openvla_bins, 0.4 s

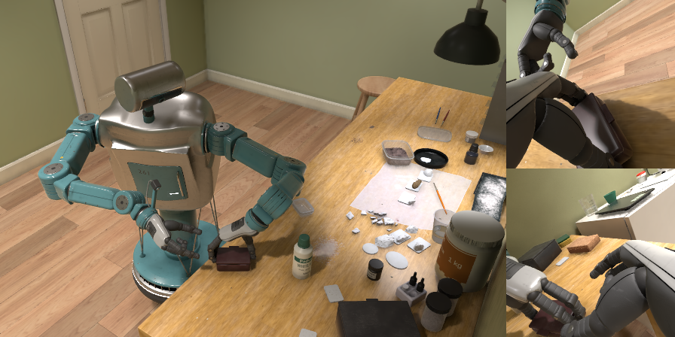R -151 198 1190, 93 30 23, 3 55 -83, 51, tips 16 2 124, 15 91 125, 6 44 74. L -52 237 1227, -1 84 55, 100 -1 2, 90, tips 15 5 125, 21 -100 125, 4 -99 126. Camera 901, 1 -83 -55

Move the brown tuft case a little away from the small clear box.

128 128 128 128 128 128 135 128 128 128 128 128 128 128 128 128 128 115 115 129 119 122 200 128 128 128 128 128 128 128 128 128
